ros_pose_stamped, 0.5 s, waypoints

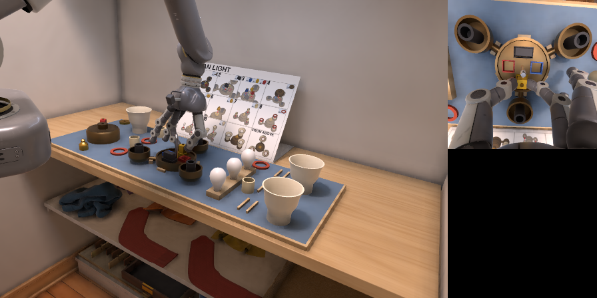R 557 168 67, -16 -6 -98, -37 93 0, 14, tips 0 -21 175, 30 95 176, 0 16 176, -30 94 177. Base. Camera 77 -646 440, 57 73 -38, 80 -60 6
pose: {position: {x: 0.5571, y: 0.1680, z: 0.0672}, orientation: {x: 0.186, y: -0.979, z: 0.016, w: 0.086}}
gripper: {position: 0.0136}
thumb: {thumb_x: 0.0000, thumb_y: -0.0206, thumb_z: 0.1746}
index: {index_x: 0.0303, index_y: 0.0953, index_z: 0.1763}
middle: {middle_x: 0.0000, middle_y: 0.0163, middle_z: 0.1764}
ring: {ring_x: -0.0303, ring_y: 0.0944, ring_z: 0.1767}
base: {forward: 0.0000, left: 0.0000, turn_left: 0.000}

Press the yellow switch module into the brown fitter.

pose: {position: {x: 0.5570, y: 0.1682, z: 0.0530}, orientation: {x: 0.186, y: -0.979, z: 0.016, w: 0.087}}
gripper: {position: 0.0000}
thumb: {thumb_x: 0.0000, thumb_y: -0.0049, thumb_z: 0.1683}
index: {index_x: 0.0303, index_y: 0.0949, index_z: 0.1765}
middle: {middle_x: 0.0000, middle_y: -0.0095, middle_z: 0.1646}
ring: {ring_x: -0.0303, ring_y: 0.0952, ring_z: 0.1760}
